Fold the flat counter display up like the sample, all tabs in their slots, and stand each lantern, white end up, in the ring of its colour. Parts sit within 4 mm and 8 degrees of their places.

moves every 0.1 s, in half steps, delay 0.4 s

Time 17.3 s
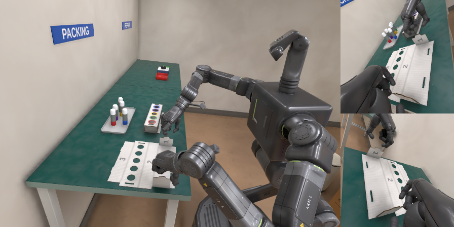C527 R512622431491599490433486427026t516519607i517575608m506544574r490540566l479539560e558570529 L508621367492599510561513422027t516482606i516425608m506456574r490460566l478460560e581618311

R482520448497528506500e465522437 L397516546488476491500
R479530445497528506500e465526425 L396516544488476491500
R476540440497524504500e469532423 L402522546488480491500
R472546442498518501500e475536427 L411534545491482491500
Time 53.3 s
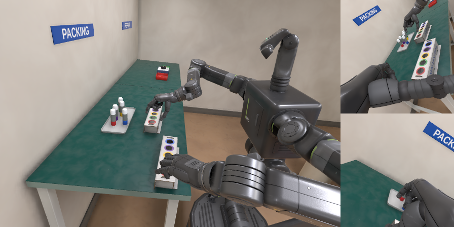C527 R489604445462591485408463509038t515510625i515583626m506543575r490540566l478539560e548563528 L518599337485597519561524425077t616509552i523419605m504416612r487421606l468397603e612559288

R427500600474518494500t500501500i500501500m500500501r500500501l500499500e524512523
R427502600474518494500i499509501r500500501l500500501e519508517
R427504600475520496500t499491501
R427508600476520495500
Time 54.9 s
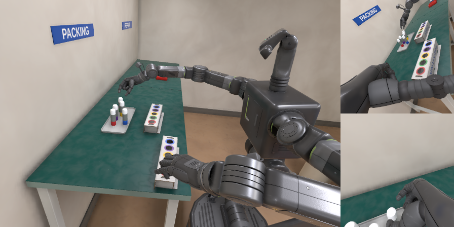C527 R437608511461577449421500561029t515516624i515578625m507543575r490540566l479539560e554573536 L518599337485597519561524425077t616509552i523419605m504416612r487421606l468397603e612559288

R489530488
R491530489t500504500i500495500
R496532493t500504500i500496500
R499532498i500495500
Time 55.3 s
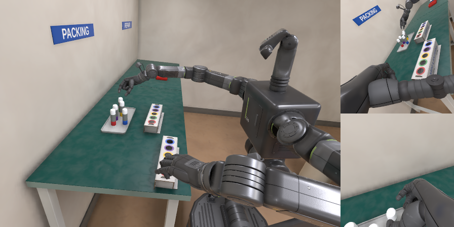C527 R437608511461577449421500561028t515517624i515577625m507543575r490540566l479539560e553573536 L518599337485597519561524425077t616509552i523419605m504416612r487421606l468397603e612559288

R501522502t500504500i500495500
Rt500504500i500495500
Rt500504500i500495500
Rt500502499i500498499
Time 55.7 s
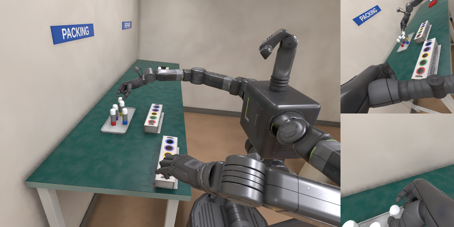C527 R435614509461577449421500561020t515523624i515572625m507543575r490540566l479539560e551576533 L518599337485597519561524425077t616509552i523419605m504416612r487421606l468397603e612559288

Rt500508498i501492498m500500498r500500498l500500498
R502494499t501514496i502486496m500500497r500500497
R502468499t501516495i502484495m500500497r500500497l501500497
R502436499t502517495i503484495m500500497r500500497
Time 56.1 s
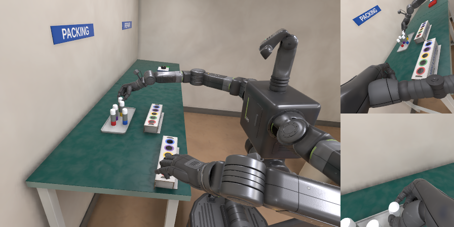C527 R435618509461577449421500561014t515527625i515566626m507543575r490540566l479539560e551577533 L518599337485597519561524425077t616509552i523419605m504416612r487421606l468397603e612559288

R503402501m500500497r500500497l501501497e500456500
R504386500m500500497r500500497e499446498
R510380490m500500497r500500497l500500498
R520394470499496498500m500500497r500501497l500500498
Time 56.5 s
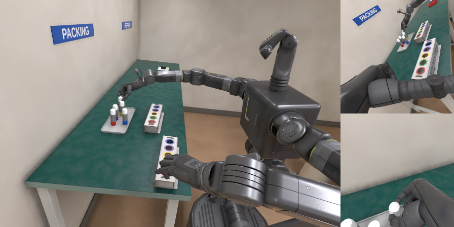C527 R435615509461577449421500561012t515528624i515565625m507543572r490540563l479539557e551577533 L518599337485597519561524425077t616509552i523419605m504416612r487421606l468397603e612559288

R538430440499492498500
R555472414500490500500m500500497r500501498l500501498
R565502402500490500500e522492522
R567506399498488501500e520494519
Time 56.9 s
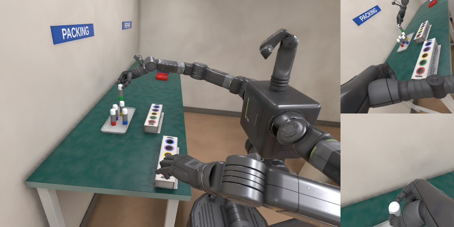C527 R435596508461577450421500561012t515528624i516565625m507544568r490540560l479540555e551568533 L518599337485597519561524425077t616509552i523419605m504416612r487421606l468397603e612559288

R566508397500488500500t502516496m500501498r500501499l500501499e509494509
R565512395500488500500e505500504
R564510398500488500500e499496498
R564510398499488498500i501484495r499501499
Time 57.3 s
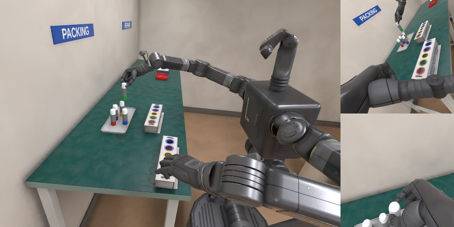C527 R446588491464577447417500556012t515528624i516565625m507544565r490541557l478541552e555564536 L518599337485597519561524425077t616509552i523419605m504416612r487421606l468397603e612559288

R566508397499488498500
R566510397499486498500
R566510397500486500500
R564510398500488500500e475498471
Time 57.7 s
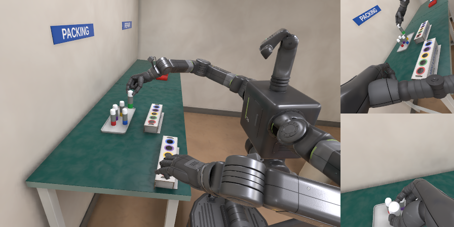C527 R459591471468577445413499549012t515528624i516565625m507545563r490542556l478542551e556563537 L518599337485597519561524425077t616509552i523419605m504416612r487421606l468397603e612559288

R566510397500488500500e472496465
R567508399500488500500e469490457
R567508399498488501500e468496454
R565508400498488501500e465498446
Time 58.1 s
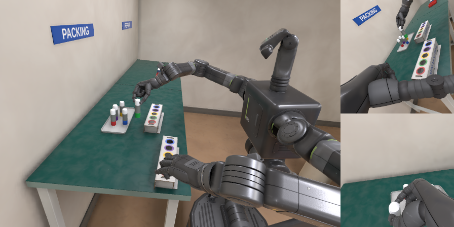C527 R471593451473577442409500542012t516528624i515565625m507545563r490542556l478542551e553563534 L518599337485597519561524425077t616509552i523419605m504416612r487421606l468397603e612559288

R564510398499488498500e462498436
R564508398499488498500e463500434
R566510397500488500500e464500426
R565510400500488500500e466502423
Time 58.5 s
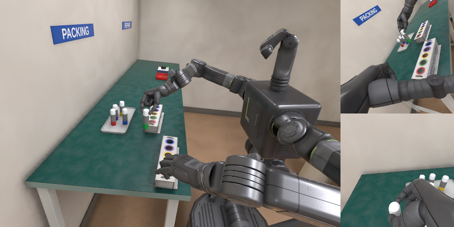C527 R484595430477577440406500535012t516528624i515565625m507545563r490542556l478542551e547562526 L518599337485597519561524425077t616509552i523419605m504416612r487421606l468397603e612559288

R565508400500488500500e468498415
R563512403500488500500e473500414
R554518415498490501500e480506422
R544524435498492501500
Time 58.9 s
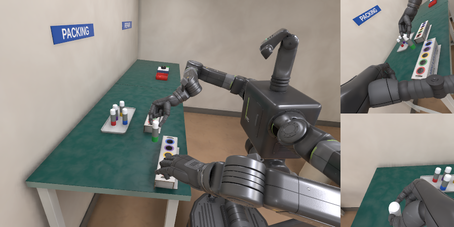C527 R497597410482577438404500528012t516528624i515565625m507545563r490542556l478542551e540562513 L518599337485597519561524425077t616509552i523419605m504416612r487421606l468397603e612559288

R527518462
R511508487500498500500
hold
R502498503
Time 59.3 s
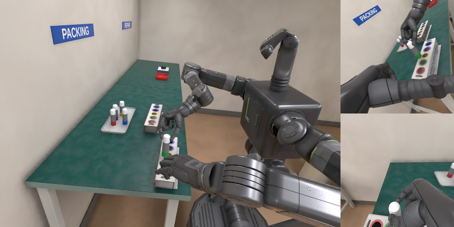C527 R508601392487577437402500521012t516528624i515565625m507545563r490542556l478542551e535562497 L518599337485597519561524425077t616509552i523419605m504416612r487421606l468397603e612559288

hold
hold
R501502502501500502500
R498506501
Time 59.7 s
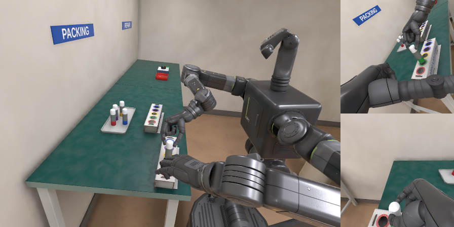C527 R510603389488577437402500519012t516528624i515565625m507545563r490542556l478542551e534564493 L518599337485597519561524425077t616509552i523419605m504416612r487421606l468397603e612559288

R499512503501500502500
R501512502
R503512501
R503514501
R501524502
